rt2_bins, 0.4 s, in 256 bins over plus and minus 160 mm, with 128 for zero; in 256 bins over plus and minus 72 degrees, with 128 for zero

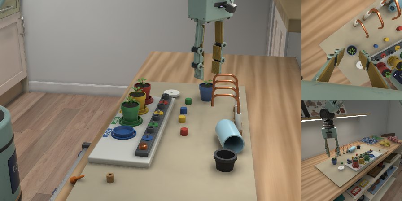R 759 47 976, 0 0 -100, -87 -49 0, 65. Base. Camera 348 -1257 1412, 16 91 -37, 98 -17 -1

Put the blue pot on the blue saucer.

0 128 128 120 128 128 128 160 128 128 128
